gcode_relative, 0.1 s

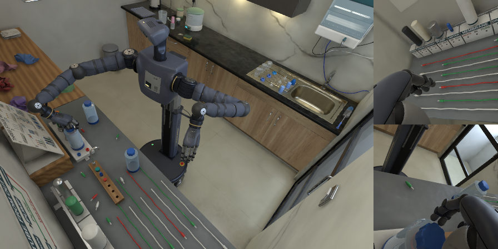R 574 -267 1065, 0 1 -100, -70 71 0, 56, tips 15 11 125, 24 82 126, 7 82 125, -10 40 66, -21 39 59. L 359 429 1211, 0 0 -100, -94 -34 0, 96, tips 15 12 123, 21 -106 124, 4 -106 125, -13 -107 122, -28 -104 102. Base. Camera 915 702 2079, -60 -31 -74, -56 82 11

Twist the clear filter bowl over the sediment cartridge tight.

T1 G91 G1 X0.0 Y0.0 Z0.0 A0.1 B0.0 C-0.7 S52.6
T1 M100 (thumb) 0.0 3.0 0.1
T1 M100 (index) 0.0 -1.9 0.0
T1 M100 (middle) 0.0 -2.4 0.0
